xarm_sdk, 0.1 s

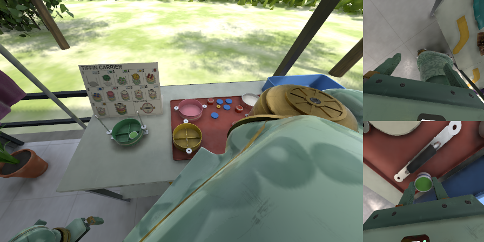R -115 -721 850, -1 1 -100, 32 -95 -1, 44. L 343 217 769, 0 0 -100, 0 -100 0, 110. Base. Head -50 52. Camera 109 -59 1384, 40 -47 -78, -76 -65 0
right.set_servo_cartesian([-115.1, -721.2, 850.4, -179.5, 0.4, 18.5])
right.set_gripper_position(339)
left.set_servo_cartesian([342.7, 217.2, 769.4, -179.9, 0.0, 0.0])
left.set_gripper_position(850)
base.move(0.0, 0.0, 0.0)
head.move(-49.6, 51.5)

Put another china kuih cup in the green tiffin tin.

right.set_servo_cartesian([-111.3, -718.6, 889.1, -179.5, 0.3, 18.5])
right.set_gripper_position(301)
left.set_servo_cartesian([343.0, 217.9, 769.1, -180.0, 0.0, 0.0])
